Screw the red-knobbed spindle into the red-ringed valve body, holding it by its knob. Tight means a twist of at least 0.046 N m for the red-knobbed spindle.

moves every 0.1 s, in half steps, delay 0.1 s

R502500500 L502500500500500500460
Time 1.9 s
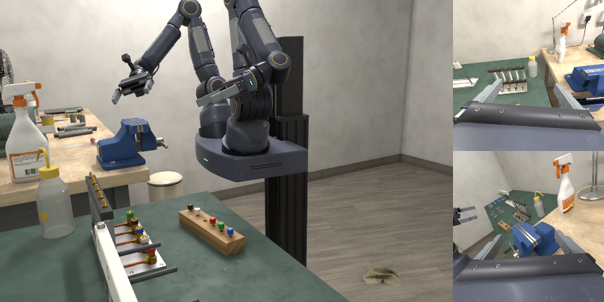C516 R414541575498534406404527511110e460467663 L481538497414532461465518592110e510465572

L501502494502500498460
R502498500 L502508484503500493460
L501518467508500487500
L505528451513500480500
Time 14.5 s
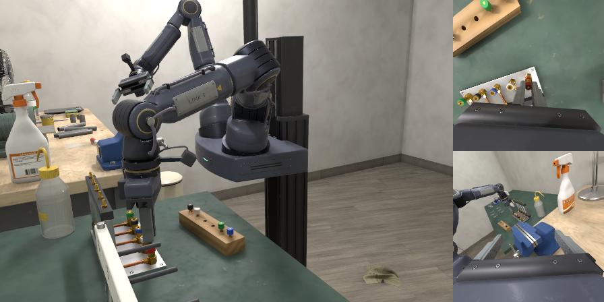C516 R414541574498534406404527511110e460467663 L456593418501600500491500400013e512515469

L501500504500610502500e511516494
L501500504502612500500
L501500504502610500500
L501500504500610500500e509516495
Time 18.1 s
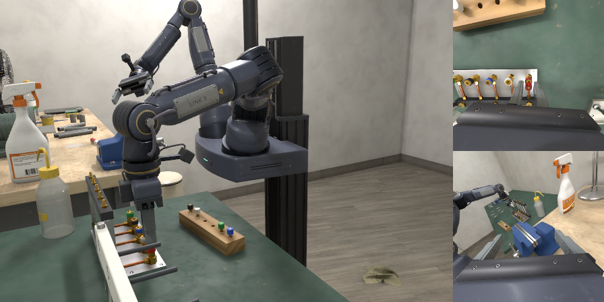C516 R414541575498534406404527511110e460466663 L456593418500600500552500415021e514517468

L502498502500388500500e491490505
L501498504500390500500
L502496502500390500500
L500496502498390500500e493488505
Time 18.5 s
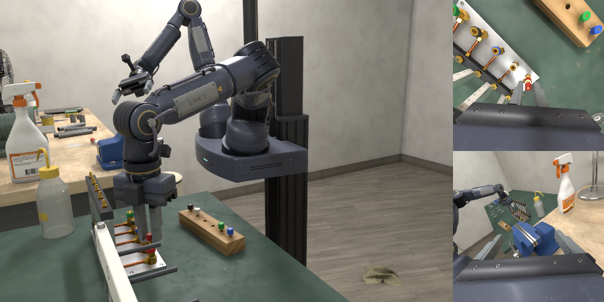C516 R414541575498534406404527511110e460467663 L456593418500600501595500470021e512515469

L500498502498390500500
L502498502500390500500
L502496502500390500500e491490505
L501496504500388500500
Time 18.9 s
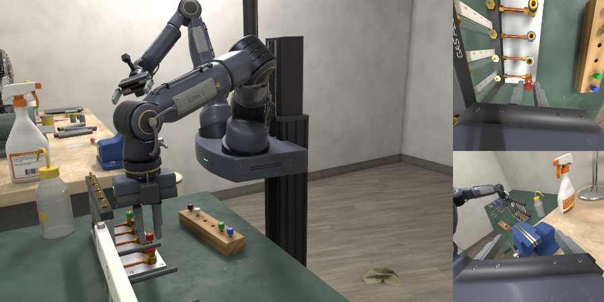C516 R414541575498534406404527511110e460467663 L456593418500600500587500549021e510512471

L501498504500390500500
L500498502498392498500e489490506
L500496502498390498500
L502498502500390500500
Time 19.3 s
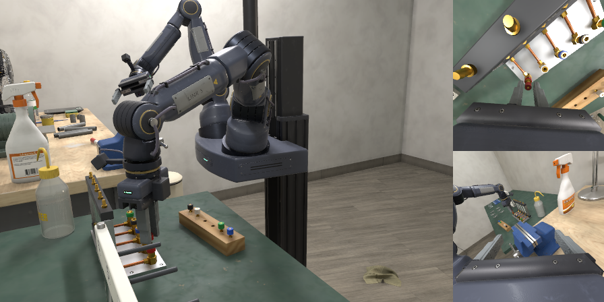C516 R414541575498534406404527511110e460467663 L456593418501600500512500599021e507509472

L502498502500394500500
L500498502498412500500e491494505
L500496502498436500500
L502496502500466500500
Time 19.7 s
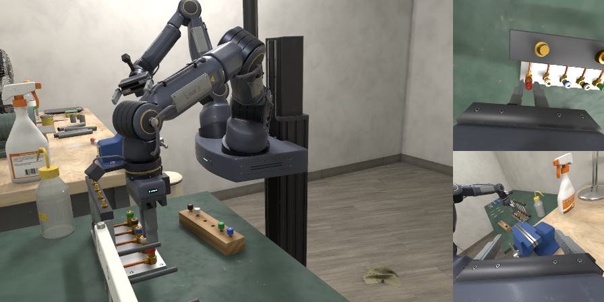C516 R414541575498534406404527511110e460467663 L456593418500600500449500586021e505507473

hold
hold
L502498502500500500488
hold
hold
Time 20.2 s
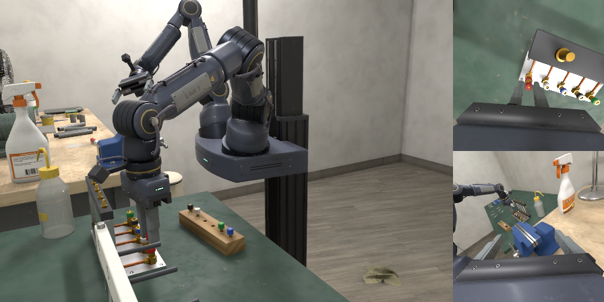C516 R414541575498534406404527511110e460467663 L456593418500600501437500577021e504507473

hold
hold
L502498502
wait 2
L502498502498524500500
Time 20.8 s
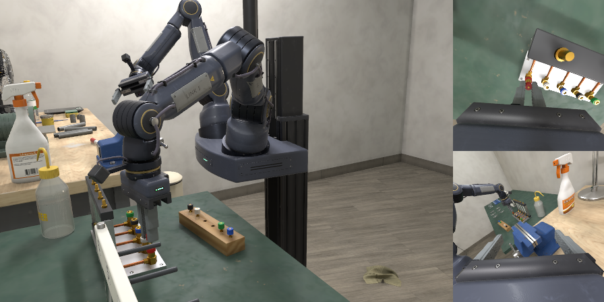C516 R414541575498534406404527511110e460467663 L456593418500600501437499578013e504507473

L502498502498550500500
L502498502500576500500
L502498502500598500500e513514490
L502498502500610500500
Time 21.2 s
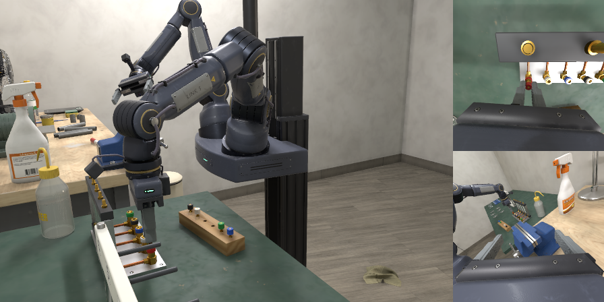C516 R414541575498534406404527511110e460467663 L456593418500600500475500597013e505508473

L502498502500610500500
L500498502502610500500e511518490
L500498502502612500500
L500498502500608500500
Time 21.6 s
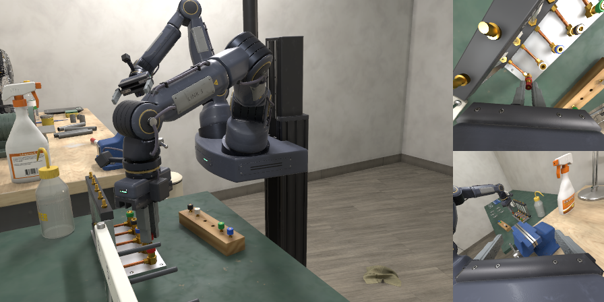C516 R414541575498534406404527511110e460467663 L456593418500600500555500584013e509511471

L500498502500612500500
L500498502502610500500e509520491
L500498502502608500500
L500498502500610502500
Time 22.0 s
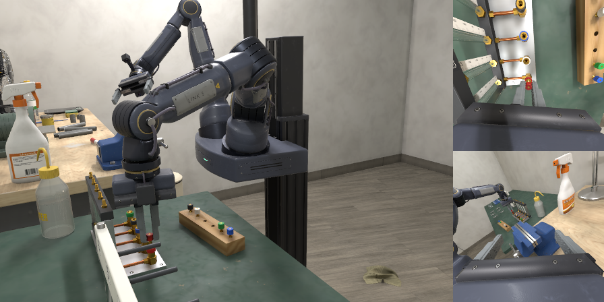C516 R414541575498534406404527511110e460467663 L456593418501600500599499516013e511513470

L500498502500610502500
L500498502500610500500e509518493
L500498502500610500500
L500498502502610500500
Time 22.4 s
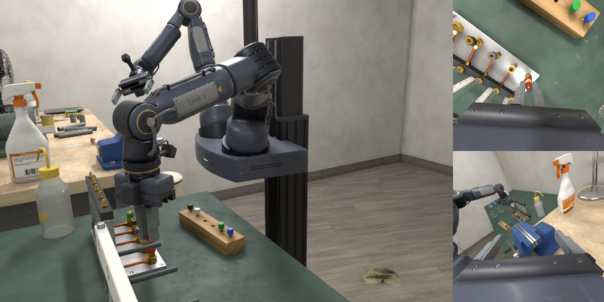C516 R414541575498534406404527511110e460467663 L456593418500600500579500438013e513516469

L500500502500610500500
L500500502500610502500e509516495
L501500504500610502500
L501500504500610500500
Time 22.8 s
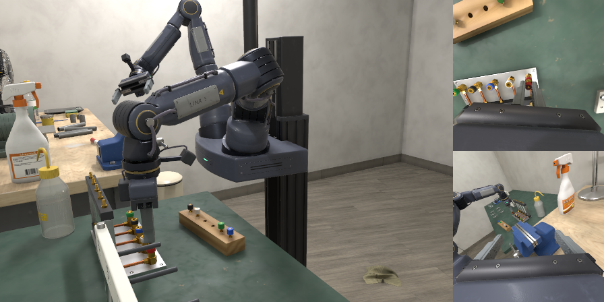C516 R414541575498534406404527511110e460467663 L456593418500600500499500400013e515519468

L501500504500612500500e507516495
L501500504502610500500
L501500504502612502500
L501500504500610502500e505514495
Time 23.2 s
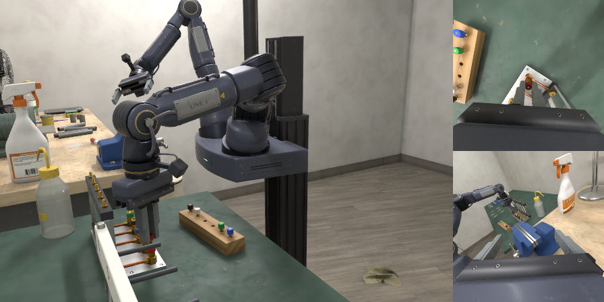C516 R414541575498534406404527511110e460467663 L456593418501600500432501427013e516522467

L500500502500608500500
L500500502500608500500
L500500502500610502500e505518493
L500500502502612502500
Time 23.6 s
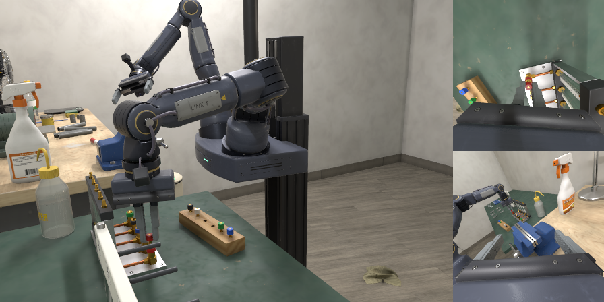C516 R414541575498534406404527511110e460467663 L456593418501600500400501500013e517524466

L500500502502606500500
L500500502500586500500
L501500504500562502510e511534492
L500500502500536502508e511544490
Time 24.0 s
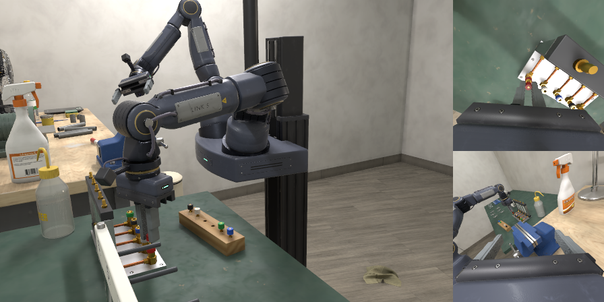C516 R414541575498534406404527511110e460467663 L456593418501600500424501564013e517526466

hold
L501500504500502500500
hold
hold
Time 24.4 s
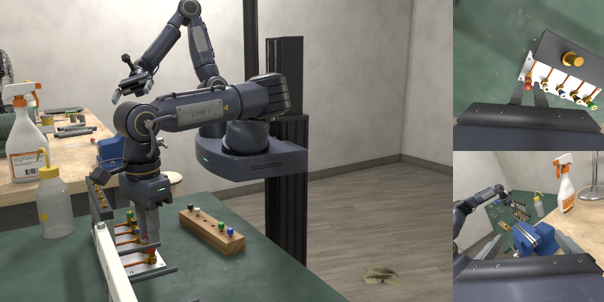C516 R414541575498534406404527511110e460467663 L456593418500600500431500572021e519531465

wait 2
L502496502500476500500e500504500
L502496502498450500500
L500498502498424500500
L500496502500404500500e498498500
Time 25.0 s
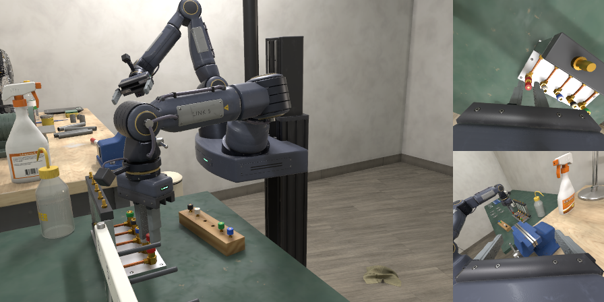C516 R414541575498534406404527511110e460467663 L456593418500600500419500558021e519531465

L500498502500392500500
L502498502500392500500
L500496502498392498500e494492501
L500496502498392498500
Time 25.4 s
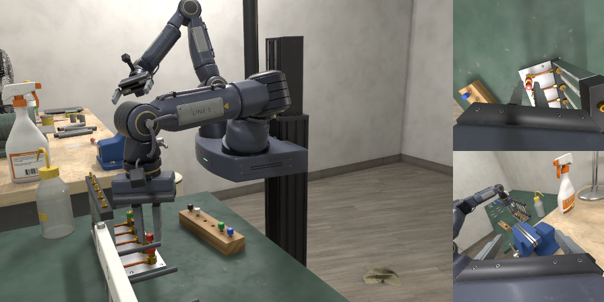C516 R414541574498534406404527511110e460467663 L456593418500600501401500487021e519530465

L500498502500390500500
L502498502500390500500e498494502
L502498502498392500500
L500498502498392500500
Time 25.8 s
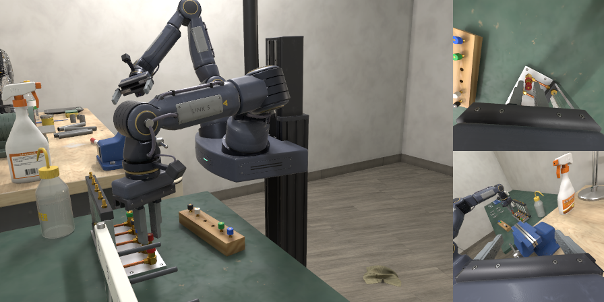C516 R414541575498534406404527511110e460467663 L456593418500600500442500419021e518528465

L501496504500392500500e496494501
L501496504500394500500
L502498502500392500500
L502496502500390500500e494492501
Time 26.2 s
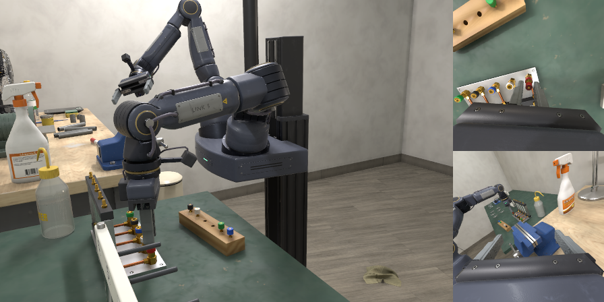C516 R414541575498534406404527511110e460467663 L456593418500600500519500402021e518526466

L502498502500390500500
L502498502500390500500
L500496502498392500500e496490503
L500496502498392498500
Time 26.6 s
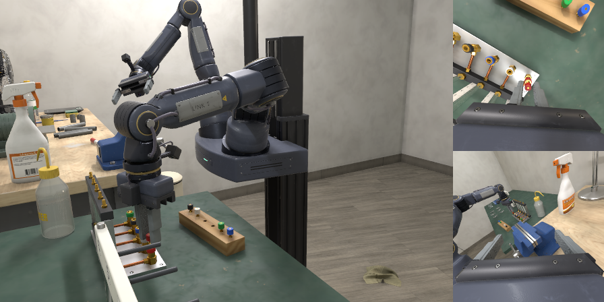C516 R414541575498534406404527511110e460467663 L456593418500600501584500446021e517523466

L501498504500392500500
L500498502500390500500e494492503
L502498502500392500500
L502498502500392500500
